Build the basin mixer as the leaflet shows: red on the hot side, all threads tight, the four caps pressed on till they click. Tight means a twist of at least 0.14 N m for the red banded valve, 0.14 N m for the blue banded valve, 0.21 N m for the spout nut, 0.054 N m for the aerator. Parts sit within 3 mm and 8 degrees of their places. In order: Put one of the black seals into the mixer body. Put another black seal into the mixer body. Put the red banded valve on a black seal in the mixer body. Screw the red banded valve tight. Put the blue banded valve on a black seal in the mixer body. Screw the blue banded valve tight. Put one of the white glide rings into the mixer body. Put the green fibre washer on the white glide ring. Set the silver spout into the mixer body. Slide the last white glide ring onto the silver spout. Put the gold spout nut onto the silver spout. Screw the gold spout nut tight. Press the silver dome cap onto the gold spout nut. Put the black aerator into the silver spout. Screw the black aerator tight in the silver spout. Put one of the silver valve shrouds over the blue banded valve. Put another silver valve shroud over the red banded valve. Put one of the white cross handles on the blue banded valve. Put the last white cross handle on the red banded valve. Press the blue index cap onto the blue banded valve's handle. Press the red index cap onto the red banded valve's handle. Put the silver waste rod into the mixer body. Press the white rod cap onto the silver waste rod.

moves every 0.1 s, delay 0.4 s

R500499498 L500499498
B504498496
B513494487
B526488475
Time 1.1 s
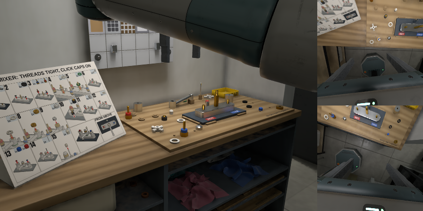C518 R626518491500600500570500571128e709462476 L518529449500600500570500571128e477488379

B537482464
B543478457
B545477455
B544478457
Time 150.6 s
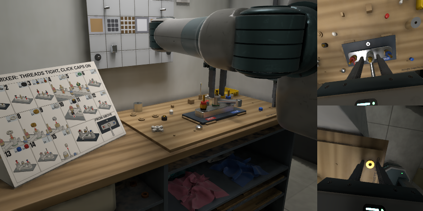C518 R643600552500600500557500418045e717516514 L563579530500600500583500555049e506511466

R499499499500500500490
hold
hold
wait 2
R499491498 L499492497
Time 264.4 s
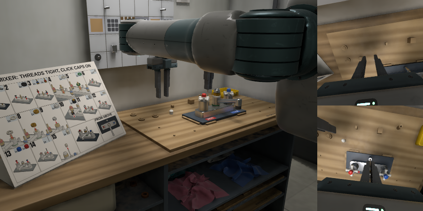C518 R555573541500600500582500557005e640506538 L504581537500600500582500557031e485513454

hold
R500500498
R500501499
R500502499
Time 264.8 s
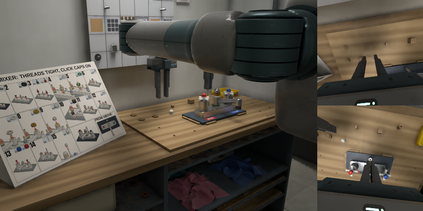C518 R555573541500600500582500557005e640505538 L504582538500600500582500558031e485513454

R500503499
hold
hold
R500502499
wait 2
R501502499
hold
R501502498
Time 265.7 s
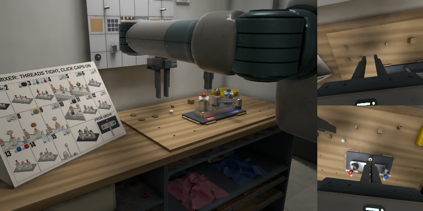C518 R555573541500600500582500557005e640506538 L504582538500600500582500558031e485513454

R500502497
hold
R499502499
hold
R499502499
R499502500
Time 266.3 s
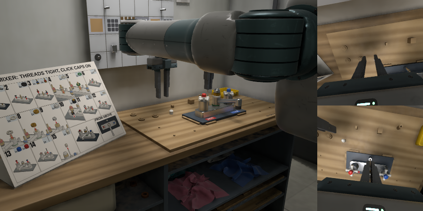C518 R555573541500600500582500557005e640506538 L504582538500600500582500558031e485513454

hold
R500502501
R501502501
R501502500501500500500
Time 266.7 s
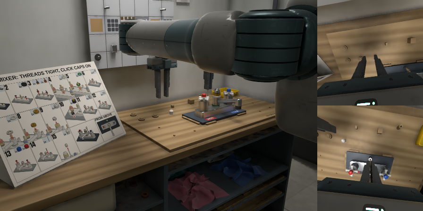C518 R555573541500600500582500557005e640506538 L504582538500600500582500558031e485512454

R502502500
R503502500
R503502499
hold
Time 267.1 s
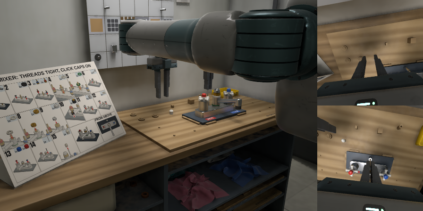C518 R555573541500600499582500557005e640506538 L504582538500600500582500558031e485512454

R503503498
R502502497
hold
R501502496
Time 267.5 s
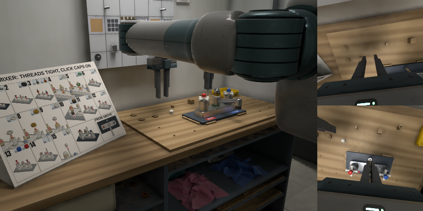C518 R555573541500600500582500557005e640506538 L504582538500600500582500558031e485513454

R500501498
R500500499
R500501500
R500502500500500501500
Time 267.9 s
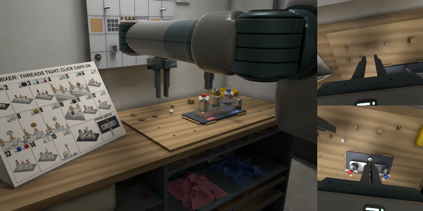C518 R556574540500600500582500557005e641506538 L504582538500600500582500558031e485513454

R500503500
R500503499
R500503499
R500503499
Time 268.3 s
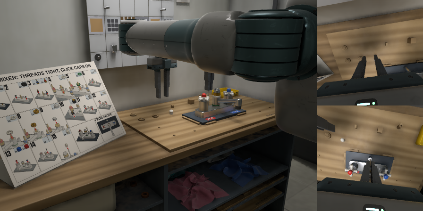C518 R556575541500600500582500557005e641506538 L504582538500600500582500558031e485512454

R499504499
R499504499
R499503499
R500503499
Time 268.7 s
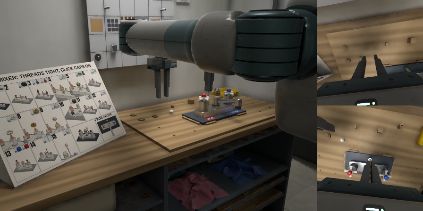C518 R556576541499600500582500557005e641507538 L504582538500600500582500558031e485512454

R500503499
R500503499
R500503499499500500500
R500503498
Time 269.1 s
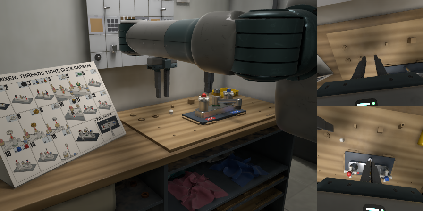C518 R555577541500600500582500557005e641508538 L504582538500600500582500558031e485512454

R500503498
R500503498
R500504498
R500504498
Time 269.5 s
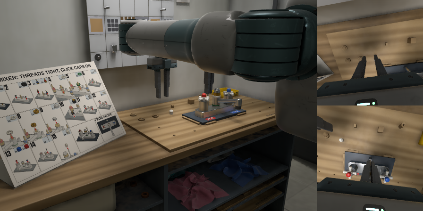C518 R556578541500600500582500557005e641509538 L504582538500600500582500558031e485512454

R500504499
R500503499
R500503499
R500503498
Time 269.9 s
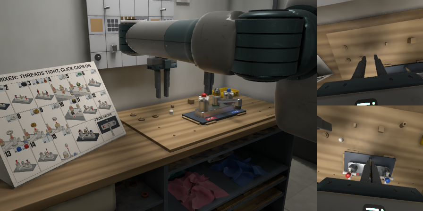C518 R555580541500600499582501557005e641509538 L504582538500600500582500558031e485512454

R500503498
R500503499
R500503499
R500504499
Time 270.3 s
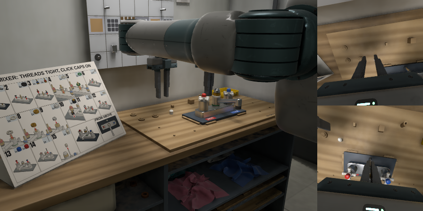C518 R555581541500600499582501557005e641510538 L504582538500600500582500558031e485512454

R500504499500500501500
R500505499
hold
R500503499
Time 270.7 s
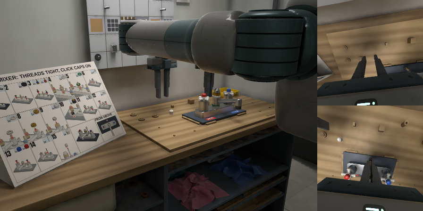C518 R556582540500600499582501557005e641511538 L504581538500600500582500558031e485512454

hold
R500502499500500499500
hold
R500499499500500500500
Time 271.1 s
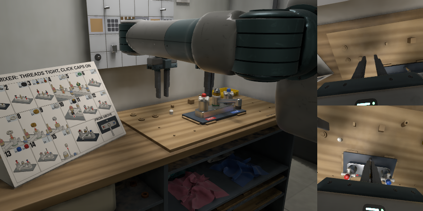C518 R556582540499600499582501557005e641511538 L504582538500600500582500558031e485513454

hold
hold
hold
hold
R500499499500500500515
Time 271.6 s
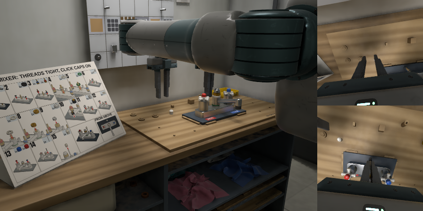C518 R556582540500600499582501557005e641511538 L504582538500600500582500558031e485513454

hold
hold
hold
hold
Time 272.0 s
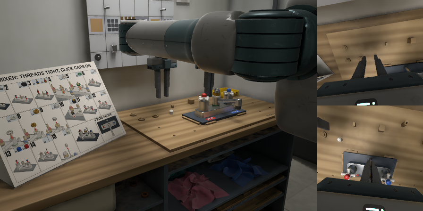C518 R556582541499600499582501557006e641511538 L504582538500600500582500558031e485512454

hold
hold
R500492499 L506504496
R501483499 L513509493
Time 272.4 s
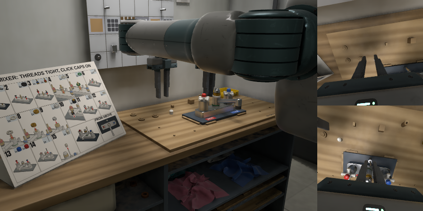C518 R556582541499600499582501557020e641511538 L504582538500600500582500558031e485512454

R507469502 L523518489
R515458506 L529524487
R529456513 L525525488
R541460519501500500540 L517521491
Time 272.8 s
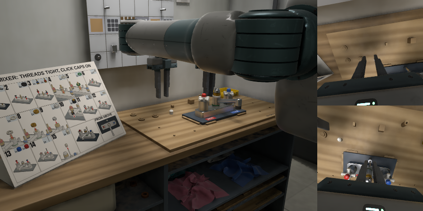C518 R556581541499600499582501557020e641510538 L505582537500600500582500558031e484513454

R550471523501500500540 L509514495
R556480526501500499538
R559489528
R560495529e549499493
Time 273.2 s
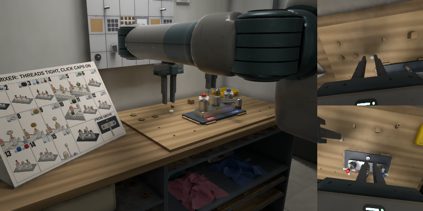C518 R561569543499600499582502557020e649504538 L513590534500600500582500557031e484517454

R561501529
R560505528
R556508526
R549511523
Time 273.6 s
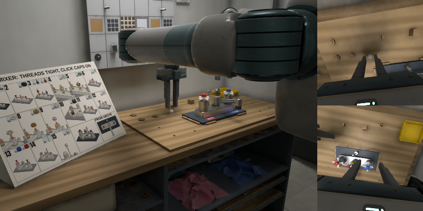C518 R579563552499600500582501557069e665503537 L514592534500600500582500558031e484518454

R536511517501500499500
R523511511
R512507505
R505504501
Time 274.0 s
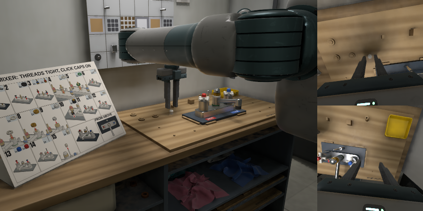C518 R597565562499600500582501558069e679505533 L514592534500600500582500558031e484519454

hold
hold
hold
L500504498
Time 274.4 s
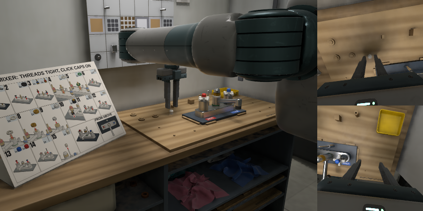C518 R605569566500600500582500558069e683506532 L514592534500600500582500558031e484519454

L499509498
L499515498
L499518499
L500517499
L500513499
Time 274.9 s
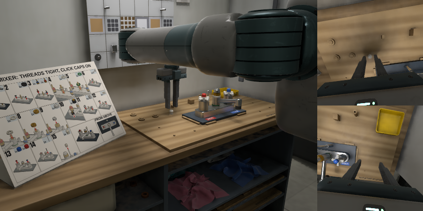C518 R605569566500600500582500557069e684506532 L514593534500600500582500558031e484519454

hold
hold
L500501498
L500500498500500500469
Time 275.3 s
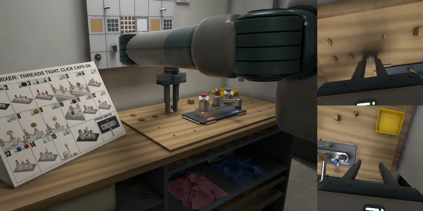C518 R605569566500600500582500557069e684506532 L514599534500600500582500557031e485522454

hold
hold
hold
hold
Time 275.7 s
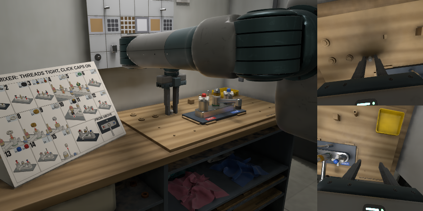C518 R605569566500600500582500558069e684506532 L514600533500600500582500558029e485523454

hold
L500493499
L502485499
L511472501
L522462502
L535457505
L545458506
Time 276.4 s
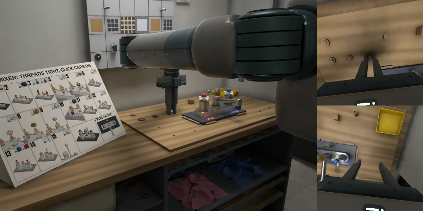C518 R605569566500600500582500557069e684506532 L514599533500600500582500558017e485522454

L552462507
L556465508
L557467508
L557469508
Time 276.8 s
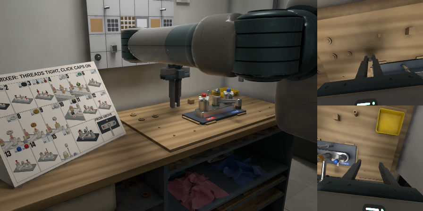C518 R605569566500600500582500557069e684506532 L522588535500600500582500557017e489515457

L554474507
L549479506
L536490504
L522499502501500500500
